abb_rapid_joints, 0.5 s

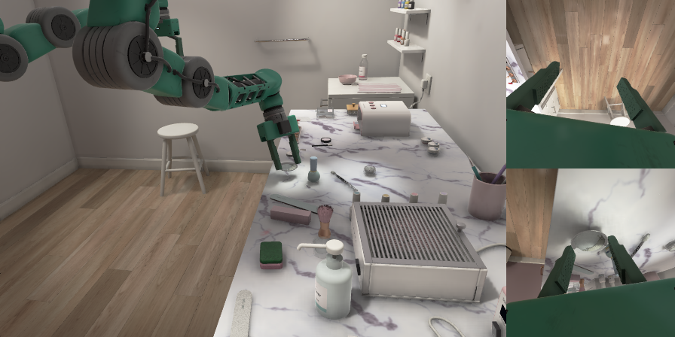R joints 5 -26 78 31 119 117 -97, 390 -359 38, -23 -35 -91, 80 -60 2, 57. L joints -12 8 87 15 123 145 134, 534 127 309, 0 0 -100, 0 100 0, 104. Torso joints 404. Base. Camera -554 -678 475, 83 38 -41, 39 -92 -6
T_ROB_R: MoveAbsJ [5.1,-26.0,78.1,30.9,119.3,116.9,-97.1], vmax, fine, tool0;
T_ROB_R: g_MoveTo 57.2;
T_ROB_L: MoveAbsJ [-11.5,8.5,87.4,15.3,122.6,144.6,134.1], vmax, fine, tool0;
T_ROB_L: g_MoveTo 104.0;
Set_torso [404.0];
Set_base [0.0,0.0,0.0];

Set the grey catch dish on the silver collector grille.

T_ROB_R: MoveAbsJ [14.1,1.1,60.5,23.1,123.0,118.6,-75.1], vmax, fine, tool0;
T_ROB_R: g_MoveTo 49.5;
T_ROB_L: MoveAbsJ [-11.5,8.4,87.5,15.3,122.6,144.6,134.1], vmax, fine, tool0;
